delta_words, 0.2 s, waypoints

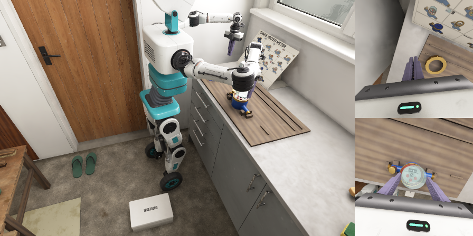R 402 686 992, 1 100 -1, 39 -1 -92, 87. L 414 681 1492, -1 100 0, 74 1 -67, 3. Base. Camera 1719, 1 67 74, 100 -2 0

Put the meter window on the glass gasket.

R left 6 down 4 away 7 tipaway 0 close 3 L right 0 open 3 B500500500
